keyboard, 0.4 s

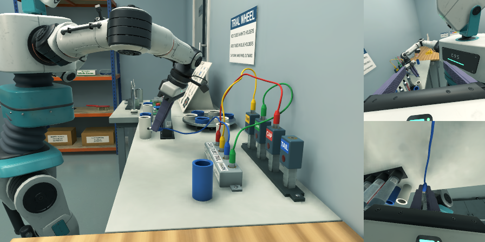R -86 236 907, -42 89 17, -32 3 -95, 13. L -318 -89 1213, 30 22 -93, -95 5 -29, 128. Camera 306, 0 23 97, 100 0 0

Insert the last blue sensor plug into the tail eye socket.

R> d19 r73 s35 i1 q2 l14 x13
